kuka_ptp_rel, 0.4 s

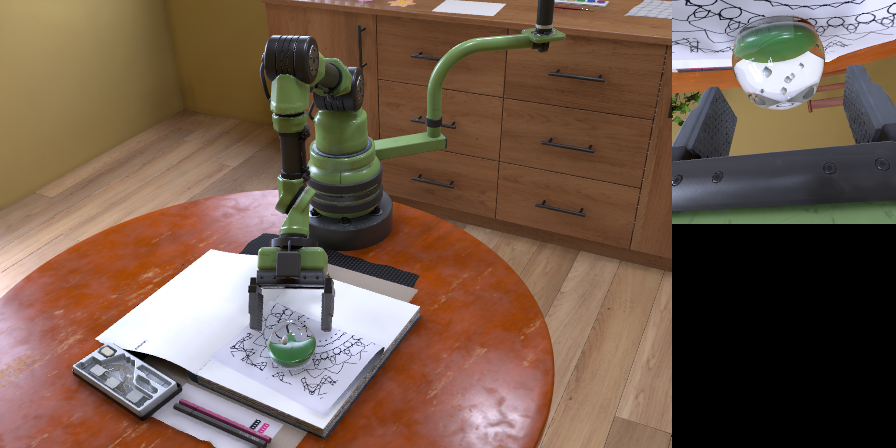R joints 30 55 120 1 -46 13, 348 -174 79, 66 -24 -71, 34 94 0, 89. Camera 1156 -281 736, -83 19 -52, 25 97 -6

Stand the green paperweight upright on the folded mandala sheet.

PTP_REL {A1 0.49, A2 -18.79, A3 5.63, A4 -16.84, A5 22.99, A6 4.77}
